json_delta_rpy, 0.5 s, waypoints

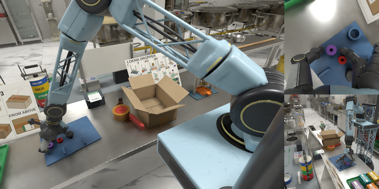R 592 597 833, 20 37 -91, 87 -49 0, 48, tips 0 -37 176, 30 125 157, 0 35 178, -30 123 158. Camera -86 406 1470, 74 -37 -56, -46 -89 -3

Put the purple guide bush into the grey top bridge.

{"arm": {"position": {"x": 0.0, "y": -0.2, "z": -0.4}, "rotation": {"roll": 0.0, "pitch": -0.2, "yaw": -0.8}, "grip": 0.17, "thumb": {"thumb_x": 0.0, "thumb_y": 12.3, "thumb_z": 0.0}, "index": {"index_x": 0.0, "index_y": 0.3, "index_z": 0.5}, "middle": {"middle_x": 0.0, "middle_y": -12.8, "middle_z": 0.0}, "ring": {"ring_x": 0.0, "ring_y": 2.3, "ring_z": -1.6}}}
